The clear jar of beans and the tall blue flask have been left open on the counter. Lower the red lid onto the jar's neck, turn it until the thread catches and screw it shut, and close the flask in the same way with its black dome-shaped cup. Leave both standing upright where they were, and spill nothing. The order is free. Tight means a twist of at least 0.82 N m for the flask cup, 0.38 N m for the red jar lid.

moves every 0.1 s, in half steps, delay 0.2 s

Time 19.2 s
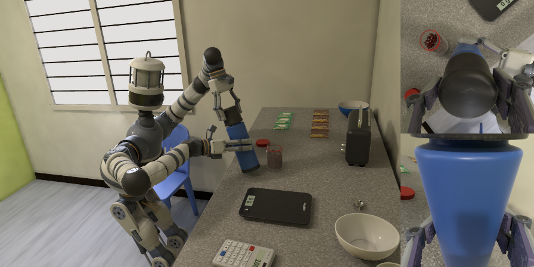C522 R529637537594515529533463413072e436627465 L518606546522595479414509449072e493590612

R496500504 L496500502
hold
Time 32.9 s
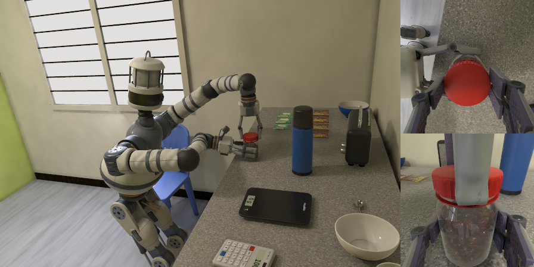C522 R541656565597521485484500401064e474633508 L539638566501600500596499473063e503599619

L500506500500616500500
L500506500500614500500
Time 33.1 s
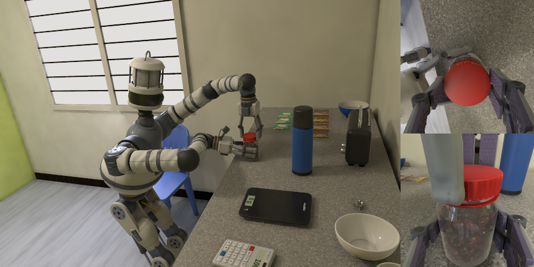C522 R541656565597521485484500401064e474633508 L539639566501600500577499436063e503600620

L500506500502616500500
L500506500502612500500
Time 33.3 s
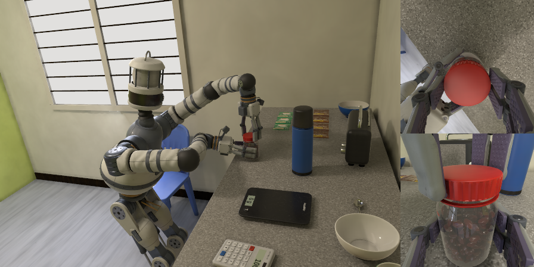C522 R541656566597521485484500401064e474633508 L539639566501600500545499411063e504601620

L500506500502600500500e500498500
L500506500502584500500
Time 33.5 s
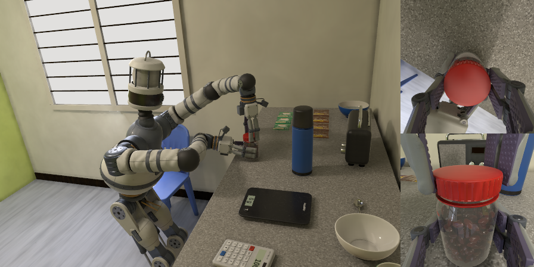C522 R541656565597521485484500401064e474633508 L539639566501600500508500400063e504601620

L500506500502550500500
L500506500502524500500
